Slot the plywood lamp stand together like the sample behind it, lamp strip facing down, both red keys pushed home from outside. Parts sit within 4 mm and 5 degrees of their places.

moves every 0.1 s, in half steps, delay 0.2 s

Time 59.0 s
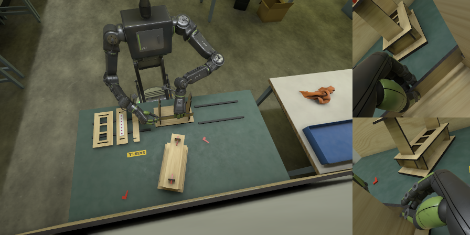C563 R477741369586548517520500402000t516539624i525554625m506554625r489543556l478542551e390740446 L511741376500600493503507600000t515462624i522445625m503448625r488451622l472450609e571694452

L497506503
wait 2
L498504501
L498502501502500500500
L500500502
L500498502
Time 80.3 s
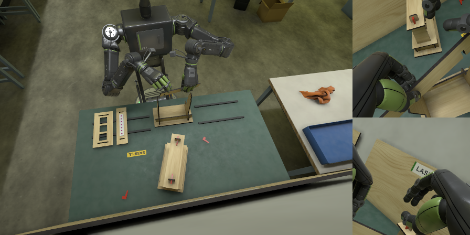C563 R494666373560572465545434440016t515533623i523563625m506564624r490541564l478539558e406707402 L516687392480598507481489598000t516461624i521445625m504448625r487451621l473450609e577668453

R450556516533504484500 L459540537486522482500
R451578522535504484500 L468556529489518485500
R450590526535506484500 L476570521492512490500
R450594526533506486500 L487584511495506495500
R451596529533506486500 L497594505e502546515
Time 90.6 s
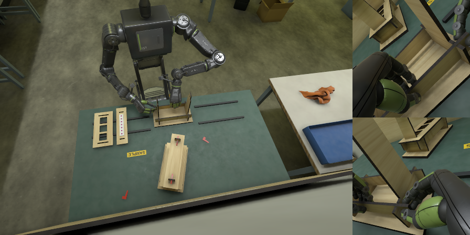C563 R470747392587547516519499402007t517535625i524558625m506557626r490543556l478542551e379740468 L504746399499600495506505600007t515466625i521442626m502446624r487448621l473447609e575697459

R489480501t499480499i500519500m500520499r500498507l501498506 L500470502i500495500r501491500
R482472499498498501500r500500504l501499503 L500456502t500501500m502496500r500493500l501494500
R469468494495492503500i500502500r500500503l500500503 L502436500499498504500t500499500l500496500
R458470487493488504500r500500502l500500502 L504422499498498508500t500504500i500496500m501495500r500492500l500493500
R449478483487482509500r500500502e442464460 L507406496496496515500t500516500i500484500m501483500r500484500l500482500e521456505
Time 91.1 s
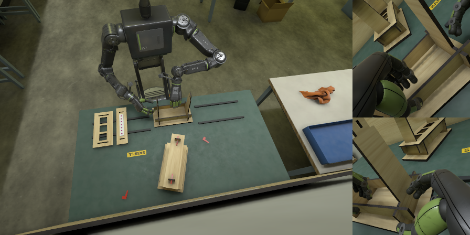C563 R466741391586548517521498402054t515512624i524581626m506582625r490541562l478540557e374738466 L504738399498600494505506600025t515473624i521433625m503434625r487434621l473432609e576693458

R441488479482476512500t500501500r500500502e441458456 L510398494495494521500t500522500i500478500m501478500r500484501l500481500e526454513
R439496474480472513500r500500502l501500501e447456455 L512392493493492527500r500485500l501487499e526456521
R437496471480470513500e459460458 L515390491493492529500m500492500r500490500
R437498473478470513500r500499501 L515386491492492531500l500496499
R437498473478470515500l500500501 L517386492492492531500l500498500
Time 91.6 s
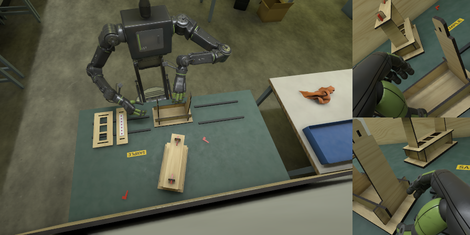C563 R452739386577559525539488409054t515512624i524581626m506582625r490541565l479539559e362729457 L506714397482598489499511599068t515494625i522412625m504412625r487414622l473412609e581684461

R439498474480470515500 L515388491492492531500l500498500
R437496473480470513500 L515388491492492531500
R437496473478470513500 L514388493492492531500
R437498473478470515500 L516392494494492531500e506468510
R438500476480470515500 L518406494494492531500
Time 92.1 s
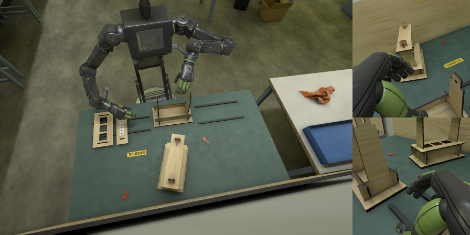C563 R433739377559574532567477429054t515512624i524581626m506582625r490540566l478539560e356720445 L509681393454586479486517598070t515496624i522411625m504411625r487410622l473410609e586674467

R438498476480470515500 L522428495494494531500l499498499
R438498476480470515500 L530472497495496534500
R438498476478472515500 L539516500497500536500
R438498476478472515500 L549560502499502537500
R438498476480470515500 L554586506498504539500
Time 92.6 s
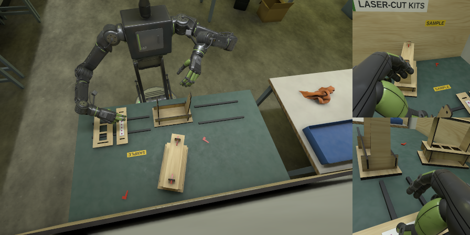C563 R415740370540587529586476455054t515512624i524581626m506582625r490540566l478539560e355714436 L515667391432568473476515596070t515496624i522411625m504411625r487410622l473412609e589675476

R438496476480470515500 L554600508500506539500
R438498476480470515500 L554602508500506539500
R436500475480470515500 L554602506500506539500
R436498475480470515500 L555602504500504539500
R436498475478470515500 L551602503500504539500
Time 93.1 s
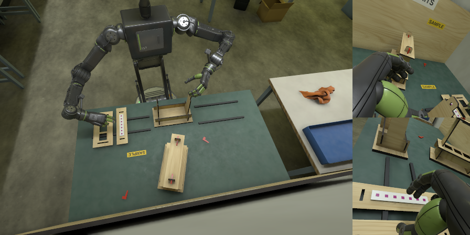C563 R399740363523595521596481482054t515512624i524581626m506582625r490540566l478539560e356708428 L526689393413543476477507597070t515496624i522411625m504411625r487410622l473412609e592685495

R438500478478472515500 L548602506500506539500
R443506479480474513500 L537594508499506535500
R449512483484476512500 L523582506500504531500
R460520488487482509500 L503558503500504523500
R473528491490488506500 L488536499500502515500e467546492
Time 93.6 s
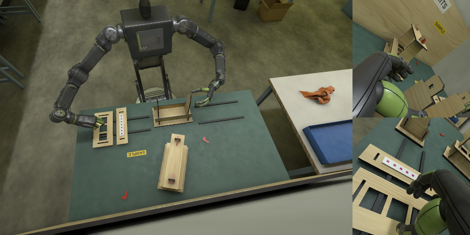C563 R382741356507600506599492510054t515512624i524581626m506582625r490540566l478539560e358701421 L538713394402510480480500598070t515496624i522411625m504411625r487410622l473412609e583708502

R488526497495494503500 L480516499
R498520500 L482504499
R501510502 L489496501
L498498501
hold
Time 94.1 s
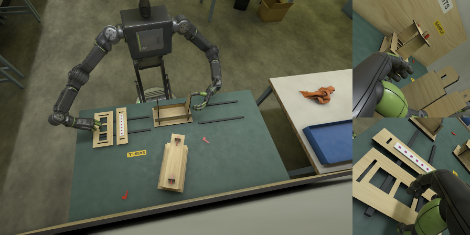C563 R377748354503600502598496518054t515512624i524581626m506582625r490540566l478539560e360701419 L535720393402501481481498598070t515496624i522411625m504411625r487410622l473412609e575718501

hold
R500502502t500501500
R499508504t500507500i500497500m500497500r500500499l500500499
R499516506498500500500t500502500i500498500r500501500l501500500
R499520506t500508500i500496500m500496500r500500499l501500499
R500524506499500498500t500498500i500500499m501500500r500500501l500500501
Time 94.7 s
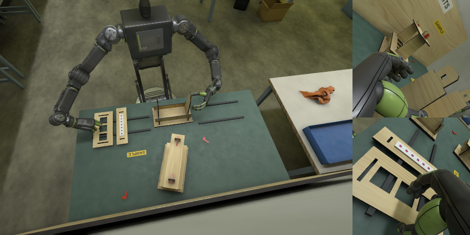C563 R377749354503600502598496518052t515514624i524580626m506581625r490540566l478539559e360701419 L535720393402501481481498598070t515496624i522411625m504411625r487410622l473412609e575718501

R501524504499500498500t500504500i500495500m501495500
R501518502t500503500i500495500m500490500
R501512502i500494500
R500506502t500503500i500495500m500495500
R500502502t500499500i500495500m500503500
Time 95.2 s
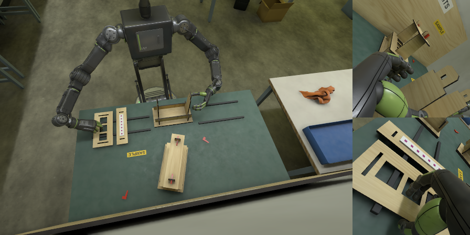C563 R377756355505600500598495517040t515519624i524575625m506574625r490540566l478539560e360703420 L535720393402501481481498598070t515496624i522411625m504411625r487410622l473412609e575718501

Rt500507499i500498500m500497499r500500499l501500499
Rt501517497i499495499m500492498r500500497l501500497
Rt502523494i499491497m500488496
Rr500500497l501500497
Rt502522494i499489497m499487496r500500497l501500498
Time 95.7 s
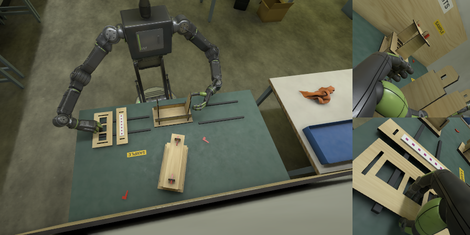C563 R377757355505600500598495517033t515522624i524571625m506570625r490540565l479539558e361704419 L535720393402501481481498598070t515496624i522411625m504411625r487410622l473412609e575718501

Rr500500497l500500498
Rr500500497l500500498
Rr500500497l500500498
hold
R501490502m500488496r500501497l500501498
R501482502
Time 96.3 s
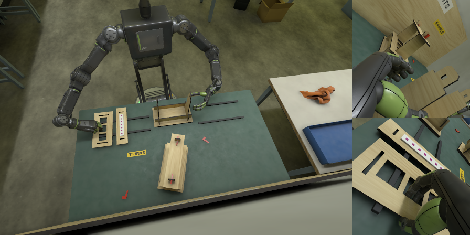C563 R377757355505600500598495518033t516522624i524570625m506570625r490540560l479540554e361704419 L535720393402501481481498598070t515496624i522411625m504411625r487410622l473412609e575718501

R503470503
R507458506500504498500t501522494r500501499l500501499
R520444509501510496500
R533436515504518493500
R550432521506526491500r499501499l500501499
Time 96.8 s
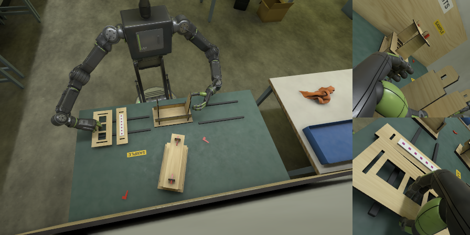C563 R378751355505600500599495517033t516522624i524570625m507570625r490541557l478541552e359703420 L535720393402501481481498598070t515496624i522411625m504411625r487410622l473412609e575718501

R563430527509532488500e471498534
R571428529510534486500
R571426529508536486500
R571428529508536486500
R573428529510536484500
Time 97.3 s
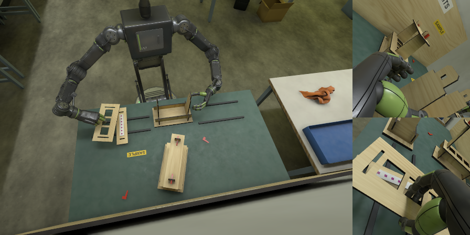C563 R392734360513599505599487492033t515522624i524570625m507570625r490542556l478542551e352702429 L535720393402501481481498598070t515496624i522411625m504411625r487410622l473412609e575718501

R575430530510534486500
R576434532509534488500
R582440534507532489500
R588448535506530491500
R592452536508528494500
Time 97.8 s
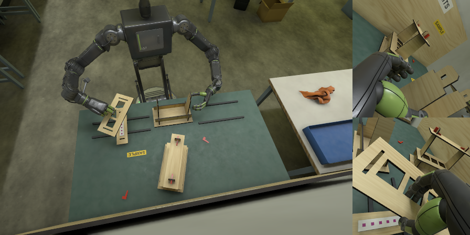C563 R412716368526596506589478460033t515522624i524570625m507570625r490542556l478542551e347701435 L535720393402501481481498598070t515496624i522411625m504411625r487410622l473412609e575718501

R596456537507526496500
R596456537505526497500
R596456537505528497500
R596456537507528496500
R598458538507528498500
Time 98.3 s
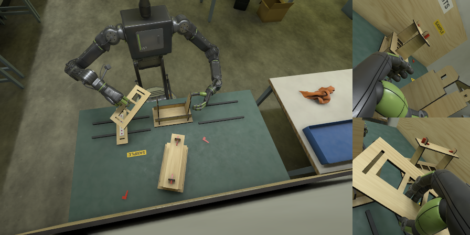C563 R436703377531595504575478438033t515522624i524570625m507570625r490542556l478542551e351700429 L535720393402501481481498598070t515496624i522411625m504411625r487410622l473412609e575718500

R600462536506528500500
R603466535503530503500
R605472533504532507500
R607474534505536512500e651442417
R609476534505536514500e644406430
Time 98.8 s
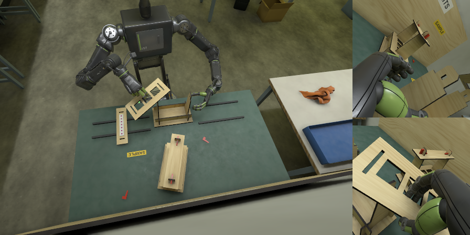C563 R466693387530595501555483418033t515522624i524570625m507570625r490542556l478542551e383699403 L535720393402501481481498598070t515496624i522411625m504411625r487410622l473412609e575718501

R605478533502536515500e639388451
R599484532503534513500e627386473
R588490529503530511500e608398491
R563502520504522509500e580424502
R540510514503514505500e550454507 L496496501
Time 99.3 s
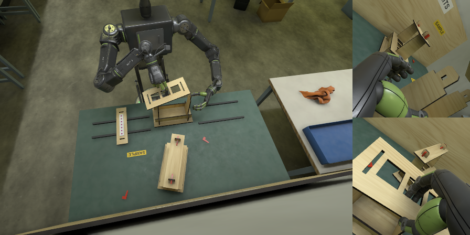C563 R492689395517598497530492405033t515522624i524570625m507570625r490542556l478542551e413677392 L536720393402501481481498598070t515496624i522411625m504411625r487410622l473412609e575718501

R519514507501508502500e520472503
R503510503e506484501
R498506501e498496500
hold
hold
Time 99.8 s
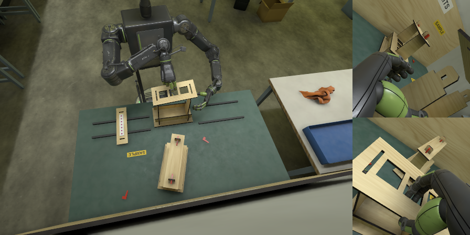C563 R502692398511599497518495402033t515522624i524570625m507570625r490542556l478542551e424664392 L536720393402501481481498598070t515496624i522411625m504411625r487410622l473412609e575718501

hold
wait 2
R494498500
hold
hold
R497496503
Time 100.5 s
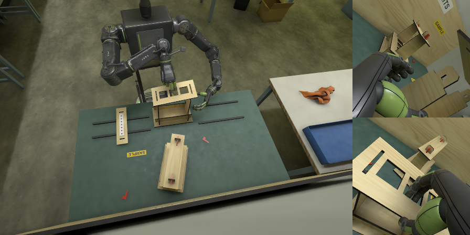C563 R502692397511599497518495402033t515522624i524570625m507570625r490542556l478542551e424664392 L536720393402501481481498598070t515496624i522411625m504411625r487410622l473412609e575718501

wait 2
Lt500502500i500497500m500499500r500501500
Lt500507500i501492500m501495500r500516496l500502501
Lt500512500i502487500m501489501r501541479l504530497
Lt500513499i502488499m502486500r502546456l507549477
Lt501509498i501492498m502489499r502529452l505541456
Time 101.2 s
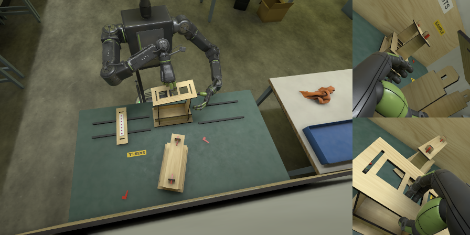C563 R502692398511599497518495402033t515522624i524570625m507570625r490542556l478542551e424664392 L536720393402501481481498598080t515501625i522405626m505407625r487421619l473415610e575718501

Lm501494499r502509471l502517458
Li500497499r501501491l499500474
Lt500501500r500500498l500499492
Lr500499496l501499496
hold
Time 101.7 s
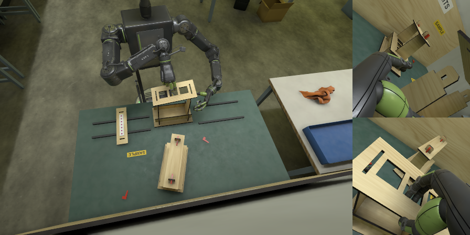C563 R502692398511599497518495402033t515522624i524570625m507570625r490542556l478542551e424664392 L536720393402501481481498598096t515512623i523397625m506394625r490460570l478461562e575718501

R498500500 L496498501r500500498
R498502500500500502500t502522494i499490498m499487495r500501500e498490500 L492496500500502500500r500500499l500500499
R500506498499500504500e500482500 L486496498
R501506496501500504500e503476503 L480494497498502501500
R500508498501500504500e505480503 L478496496498502501500
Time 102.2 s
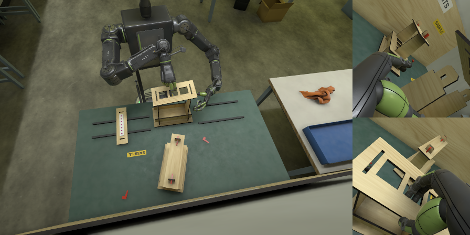C563 R502693397510599497518495402033t516522624i524570625m506570625r490543556l478542551e424662392 L535720393402501482482498598096t515512623i523395625m506394625r490460566l479461560e575718500

R500504500501500504500e505484503 L478496498498504500500t500497501i500504501m500504500
R500500502500500502500e502492500 L484492500t500488501i500513500m500513500
Re502498500 L488496499i500511500m500513500
Lt500487500i500507499m500512500
L496498501t500489500i501510499m500512500
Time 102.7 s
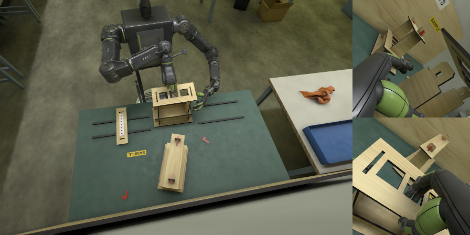C563 R503694397507600497518496402033t516522624i524570625m506570625r490543556l478542551e424659393 L531719392401500484484500599086t515505625i523406627m506403625r490460566l479461559e574720498

Lt500487500i501512500m500512500
Lt500498500i500506500m500502500
Lt500493500m500502500r500500499
Lt500487499i499503500m500505499r500500497l500500498
Lt501477497i499509499m500511498
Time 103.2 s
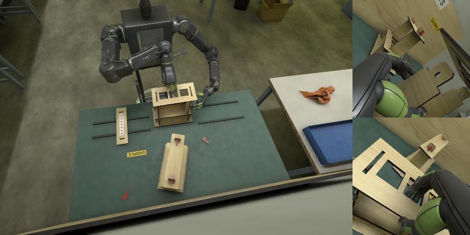C563 R503694397507600497518496402033t516522624i524570625m506570625r490543556l478542551e424659393 L530719392401500484484500599059t515491624i524417625m506416625r490460566l479461559e574720498

Lt501478496i499510499m500512498r500500497l501500497
Lt501477496i499512499m500514498r500500497
Lr500500497l501499498
Lt501478496r500500497l500500498
Lt501480497i500509499m499512498r500500497l500500498
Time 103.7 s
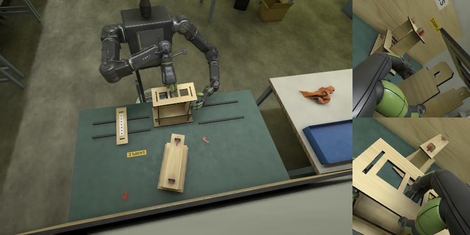C563 R503694397507600497518496402033t516522624i524570625m506570625r490543556l478542551e424659393 L530719392401501484484500599052t515485624i523419625m507418625r490460562l479461556e574720498

L496498501t501482497i500508499m499510498l500500498
Lt501483497i500507499m499509498r500499497l500499498
L495498503t501485498i499506499l500499498
Lm500508498
Rt500522494 Lr499499499l500499499
L498498501i500506500
Lt500484498i500507500m500509499r500499499l500499499
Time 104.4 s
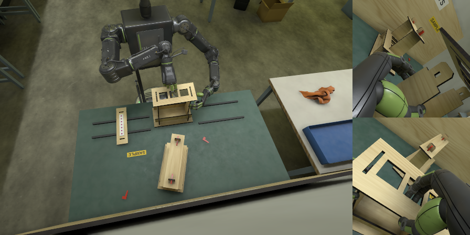C563 R503694397507600497518496402033t516522624i524570625m506570625r490543556l478542551e424659393 L530719392401500484484500599052t515486624i523419625m506418625r490459557l479460552e574720498

Re496492499 Lr500498499
R496500501500498498500e492486500
R496502501e488486499
R496504501501498496500e488490499
R500500502e494488500
